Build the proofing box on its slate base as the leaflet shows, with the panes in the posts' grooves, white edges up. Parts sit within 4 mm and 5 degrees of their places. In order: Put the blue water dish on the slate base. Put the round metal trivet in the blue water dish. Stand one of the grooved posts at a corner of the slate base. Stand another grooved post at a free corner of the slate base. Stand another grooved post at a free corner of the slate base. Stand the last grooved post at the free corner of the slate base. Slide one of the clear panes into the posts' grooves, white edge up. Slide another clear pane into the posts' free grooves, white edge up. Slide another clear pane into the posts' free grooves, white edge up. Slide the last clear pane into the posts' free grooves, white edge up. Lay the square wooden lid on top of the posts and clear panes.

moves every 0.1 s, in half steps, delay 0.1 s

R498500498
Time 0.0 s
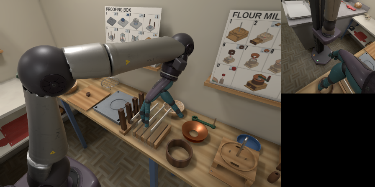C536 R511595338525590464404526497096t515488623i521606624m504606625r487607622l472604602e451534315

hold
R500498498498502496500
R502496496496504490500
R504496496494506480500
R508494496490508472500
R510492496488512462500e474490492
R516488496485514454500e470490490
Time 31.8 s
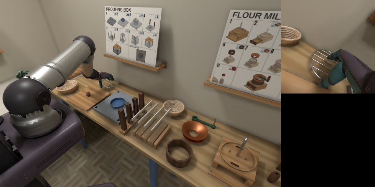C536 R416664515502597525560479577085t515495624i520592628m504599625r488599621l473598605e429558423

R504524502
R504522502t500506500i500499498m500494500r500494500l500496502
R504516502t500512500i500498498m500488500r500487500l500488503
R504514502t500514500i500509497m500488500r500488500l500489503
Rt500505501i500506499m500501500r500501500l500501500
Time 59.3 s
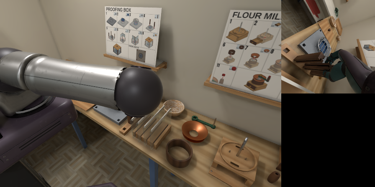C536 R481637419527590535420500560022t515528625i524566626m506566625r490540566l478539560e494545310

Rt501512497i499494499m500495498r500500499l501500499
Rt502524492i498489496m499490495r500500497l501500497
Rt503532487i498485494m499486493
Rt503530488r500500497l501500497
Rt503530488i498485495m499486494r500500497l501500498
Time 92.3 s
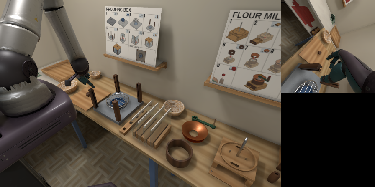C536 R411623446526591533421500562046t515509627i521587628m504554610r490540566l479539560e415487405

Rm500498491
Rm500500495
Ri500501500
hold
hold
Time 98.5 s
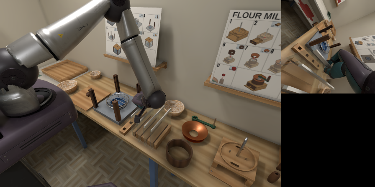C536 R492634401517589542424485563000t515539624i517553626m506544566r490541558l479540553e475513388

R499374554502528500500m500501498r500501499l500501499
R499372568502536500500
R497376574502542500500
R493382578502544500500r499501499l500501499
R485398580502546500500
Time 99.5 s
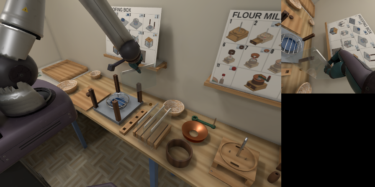C536 R489593428537588529467483593000t515539624i517553626m506545563r490542556l478542551e439474384

R455494573502550500500
R453498573502550500500
R453500573502550500500
R453500573500552500500
R453500573500552498500
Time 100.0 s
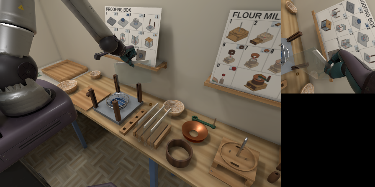C536 R480592443544588515503482598000t515539624i517553626m506545563r490542556l478542551e422473389

R455500573500552498500
R455498575502550498500
R457498576502550498500
R457496576502550498500
R455498579502548498500
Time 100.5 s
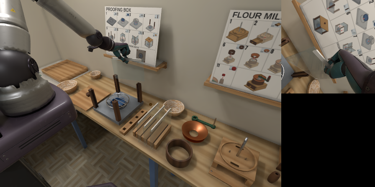C536 R471592458546589498538482591000t515539624i517553626m506545563r490542556l478542551e391484400

R457504570504542496500
R467518554504530496500
R480526532502520496500
R494522512
R498514502
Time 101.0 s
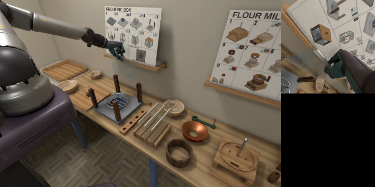C536 R464595471545589487562480576000t515539624i517553626m506545563r490542556l478542551e362517406

hold
R500502498
hold
hold
R502500496
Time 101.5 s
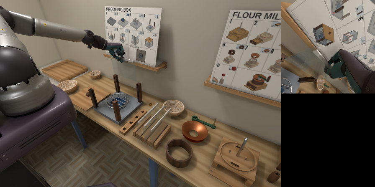C536 R463597472545588486563480575000t515539624i517553626m506545563r490542556l478542551e361521406

hold
hold
hold
hold
hold
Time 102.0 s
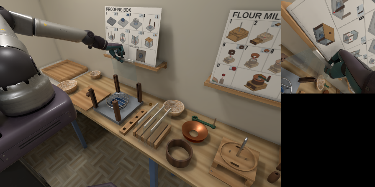C536 R463598472545588486563480575000t515539624i517553626m506545563r490542556l478542551e361521406

R502496496
hold
hold
R504500496
R504504498
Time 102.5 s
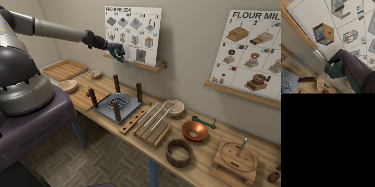C536 R464597471545588486563480575000t515539624i517553626m506545563r490542556l478542551e361521406

R506506500500502500500
R506506502
R504508502
R504510500
R502514496
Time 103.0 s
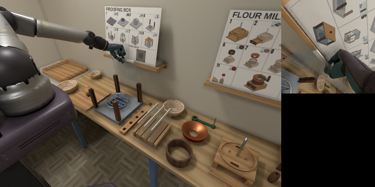C536 R465599472545588485563480575000t515539624i517553626m506545563r490542556l478542551e362522407

R500512496
R500508496
R500504496
hold
hold
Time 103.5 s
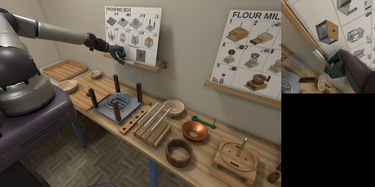C536 R465601472545588485563480575000t515539624i517553626m506545563r490542556l478542551e362524408

hold
R498508492506500500500
R496518488510500498500
R494528484512500496500
R494532484
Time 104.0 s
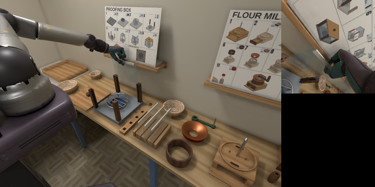C536 R465603472545588487563478574000t515539624i517553626m506545563r490542556l478542551e361525408

R494534486506500498500
R496534488
R496536490
R496536494
R498538496
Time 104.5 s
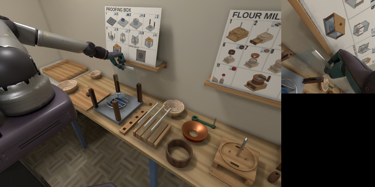C536 R463610470547588491563474573000t515539624i517553626m506545563r490542556l478542551e359531407

R500536498
R504536498
R506534502498500502500
R506536504496500502500
R506536506496500504500
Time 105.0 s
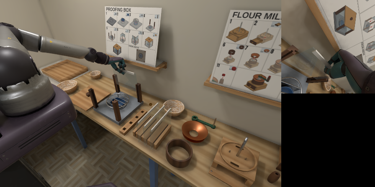C536 R463618470546588491563475573000t515539624i517553626m506545563r490542556l478542551e359538408

R506536504496500504500
R506536506496500504500
R508544506
R508554506496500504500
R506554504494500504500
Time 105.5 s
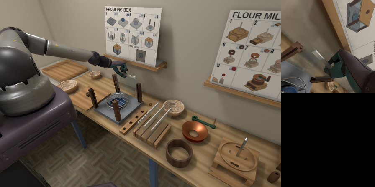C536 R465627471544589488564479574000t515539624i517553626m506545563r490542556l478542551e363543411

R506548504494500504500
R504538502496500504500
R502530500
hold
hold
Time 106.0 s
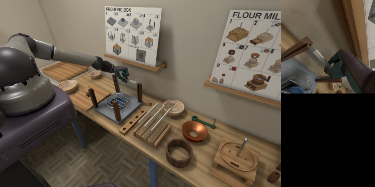C536 R466637473542590485564483575000t515539624i517553626m506545563r490542556l478542551e366549413

R500500496
hold
hold
hold
Rt501506498i501494498
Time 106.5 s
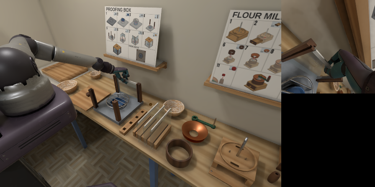C536 R466638473542590485564483575000t515539624i517553626m506545563r490542556l478542551e367550413

Rt500499500i500499500
Rt500498500i500502500
Rt500496500i500504500
Rt500494500i499509500m500500502r500499502l500499501
Ri499507500m500501504r501497503l501497503
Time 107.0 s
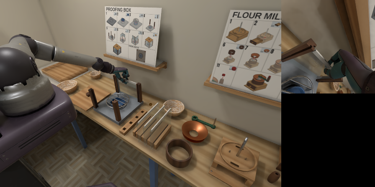C536 R465638473542590485564483575000t515536624i517555626m506545563r490542556l478542551e367550413

Rt500498500m500500505r500499506l500499504
Rm500498507r500500504l501499503
Rr500500503l501499506
Rm500499504r500500502
Rm500500502r500500502
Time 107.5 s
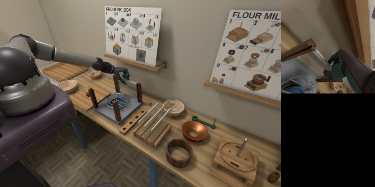C536 R466638472542590485564483575005t515532624i516562626m506543571r490540562l479539556e367550413

Rm500500502r500500502
Rr500500502
Ri500499500r500500502
R500496498
R500482496504500496500
R500464492508500492500
R504454482512494490500
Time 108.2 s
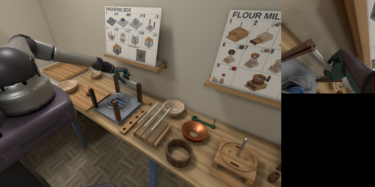C536 R466637473542589485564482575005t515532624i516561626m506543574r490540566l479539559e366550413

R512454470510486492500
R529466452506474494500
R543476436502464496500
R551484425498456498500
R549486425498452500500e650376534
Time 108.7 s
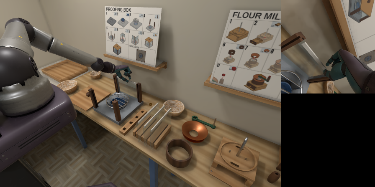C536 R470630466548587495554475580005t515532624i516561626m506543574r490540566l479539559e371535415

R547486425498452500500e646412522
R547488423498452502500e634448516
R549490421496452502500e626468513
R551492419496450502500e618486511
R551494417496452500500e614502507
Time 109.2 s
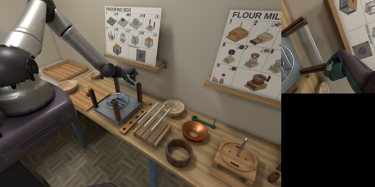C536 R481627450548587511520477595005t515532624i516561626m506543574r490540566l479539559e399516420

R549494415496452500500t500499500i499502500e610514503
R545494413496452500500e604524501
R543496412496452500500e602534499
R539498410496452500500e598542497
R535500410496452500500e592548495
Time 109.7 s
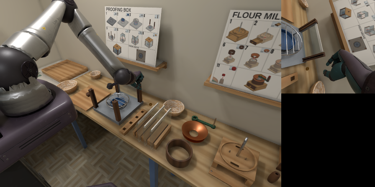C536 R490625434543587524487479597007t515531624i515562626m506543574r490540566l479539559e421518421

R531502408496452500500
R529504406496452500500
R527504404496452500500
R525506404496452500500
R525504406496452500500e592538467
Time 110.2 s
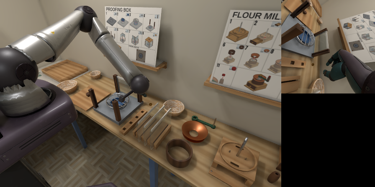C536 R495626418534588534458482589007t515531624i515562626m506543574r490540566l479539559e440528419

R525506408496452500500e597516455
R525506410496454498500e601496443
R523512412496456498500e595490439
R517522432496464498500e579490443
R511532454498476500500e561498453
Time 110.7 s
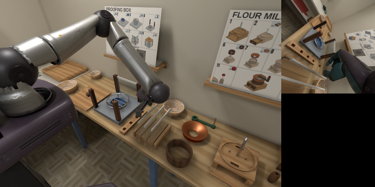C536 R499627400522588541431484570007t515531624i515562626m506543574r490540566l479539559e459532410

R506530478e536500472
R502520490
hold
hold
hold
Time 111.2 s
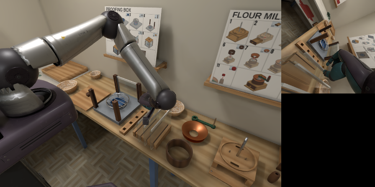C536 R500632394517589543424485563007t515531624i515562626m506543574r490540566l479539559e467532403

R498500498
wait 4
R498500500
hold
hold
R496510500t500502500i500498500
R496520500
R496534500
R498542498
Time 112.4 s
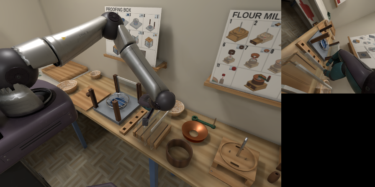C536 R500635395517589542424485563004t515533624i515561626m506543574r490540566l479539559e467533403

R498544498
R498540498
R498528498
hold
hold
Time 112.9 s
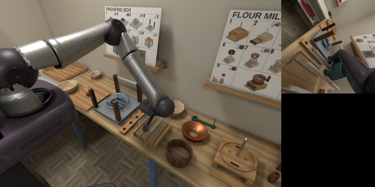C536 R500643395517589543424485563004t515533624i515560626m506543574r490540566l479539559e469539402

Rt500504500i501494500
hold
Rt500505500i501493499
Rt500505500i500494499
hold
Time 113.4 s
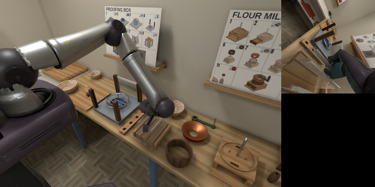C536 R500643395517589543424485563000t515537625i516554626m506543574r490540566l479539559e470539402

Rt501503498i501496498
Rt501508497i502491497m500500498r500500498l500501498
Rt501512495i502488495m500500497r500500497l501500497
Rm500500497r500500497l501500497
Rt501512496m500500497r500500497l501500497
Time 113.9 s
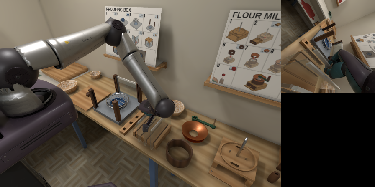C536 R500643395517589543424485563000t515538624i517552625m506543572r490540564l479539557e470539402

Rm500500497r500500497
R498488498m500500497r500500497l500500498
R498468498m500500497r500500497l500500498
R498440500
R498414502m500500497r500501498l500501498
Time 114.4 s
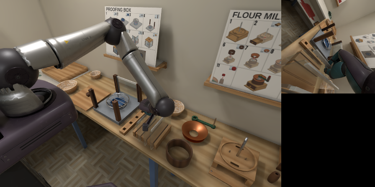C536 R500640395517589543424485563000t515538624i517552625m506544567r490540559l479539554e469538402

R486400516e462430520
R470400538
R451408563m500501498r500501499l500501499
R441416581
R435420587
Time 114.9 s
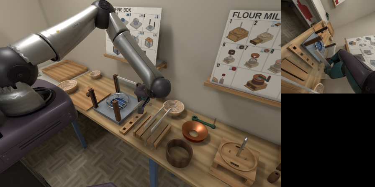C536 R495621401518589542424485563000t515538624i517552625m506544564r490541557l478541552e460524407

R433422591r499501499l500501499
R431422589e390422517
R431422591
R431424591
R431426591
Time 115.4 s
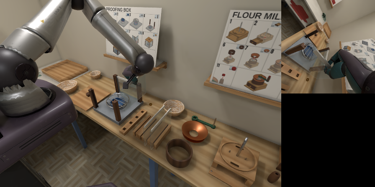C536 R481606421518589542424485563000t515538624i517552625m506545563r490542556l478542551e439506412

R425432589
R419440589e394444483
R409454587e394454481
R401468583e398466481
R395482581
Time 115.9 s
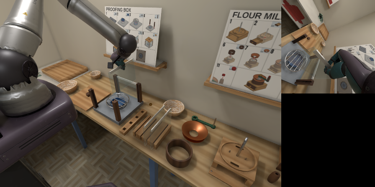C536 R465593440518589542424485563000t515538624i517552625m506545563r490542556l478542551e416493409

R391490577
R389494575
R389496575e420488477
R389498573e422494477
R391500573e428498479
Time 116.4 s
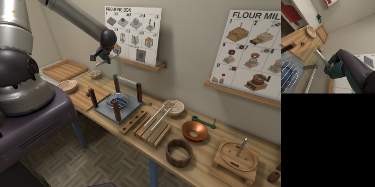C536 R442592457517589542424485563000t515538624i517552625m506545563r490542556l478542551e398488404

R407508561e444506487
R432520543
R464528520
R486524508
R496514500
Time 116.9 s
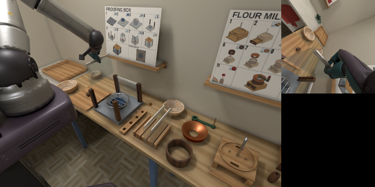C536 R427596468518589542424485563000t515538624i517552625m506545563r490542556l478542551e387489403

R500506498
hold
R500502496
hold
hold
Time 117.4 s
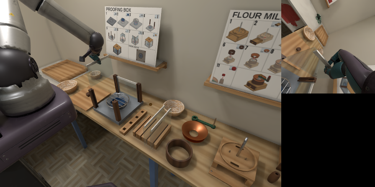C536 R427597468518589542424485563000t515538624i517552625m506545563r490542556l478542551e387491404

hold
hold
hold
hold
R502496494
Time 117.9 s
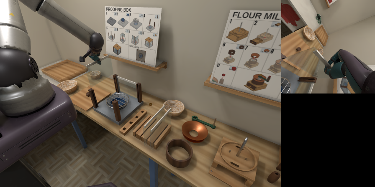C536 R427598468518589543424485563000t515538624i517552625m506545563r490542556l478542551e387491404

hold
hold
hold
hold
R502502496
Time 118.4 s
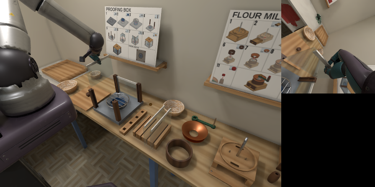C536 R427597468518589543424485563000t515538624i517552625m506545563r490542556l478542551e387491404

R504506494500502500500
R504508494
R504510494500504500500
R502510496
R502512496
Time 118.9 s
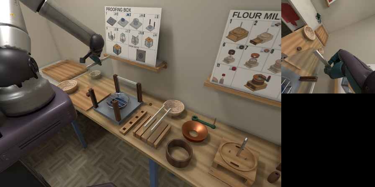C536 R427599467518589542425485564000t515538624i517552625m506545563r490542556l478542551e387492405

R500512496
R500512496
R500508496
R500504496
hold
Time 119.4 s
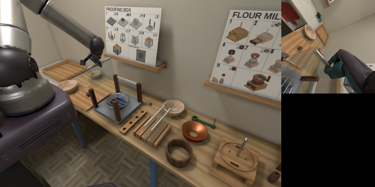C536 R427602467518589542425485564000t515538624i517552625m506545563r490542556l478542551e387494406

hold
hold
R500512498498500500500
R500526500498500498500
R500554500e494546528
R500574500
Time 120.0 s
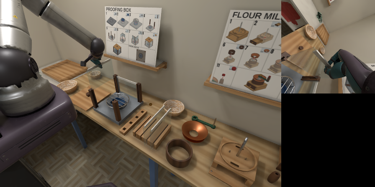C536 R427605467519589541425486564000t515538624i517552625m506545563r490542556l478542551e387495407

R500592498500500498500
R500598498
R500602496e506586542
R500600496e508588538
R500586496e508578530
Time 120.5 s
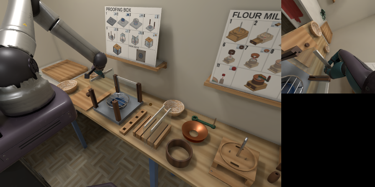C536 R427624468520589541425487564000t515538624i517552625m506545563r490542556l478542551e388509415

R500570496e508562522
R500548496e506544514
R500534496
R502518496
R500508496
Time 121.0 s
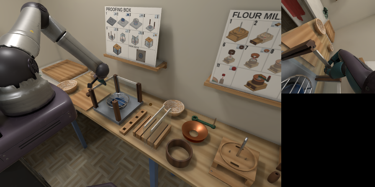C536 R427637468520589541425487564000t515538624i517552625m506545563r490542556l478542551e390522420

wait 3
Rt501506498i501495498
Rt501500500i500499500
Rt500498500i500502500
Rt500496500i500504500
Rt500495500i499507500m500500502r500499502l500499501
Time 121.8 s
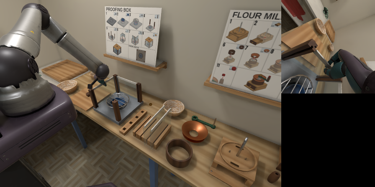C536 R427638468520589541425487564000t515536624i516554625m506545563r490542556l478542551e390523420

Rt500495500i499507500m500499505r501497503l501497503
Rt500498500m500499504r500499506l500499504
Rm500499506r500500504l500499503
Rm500500505r500500503l501499505
Rm500500505r500500502
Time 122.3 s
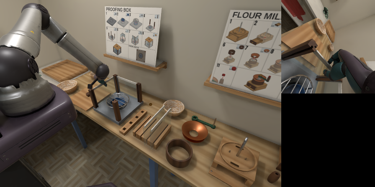C536 R427638468520589541425487564005t515532624i516561625m506543570r490541562l478540555e390523420

Rm500500502r500500502l501500504
Rm500500502r500500502l500500502
Rr500500502
Rr500500502
R502496498
R502476498
R502452496t500499500i500501500
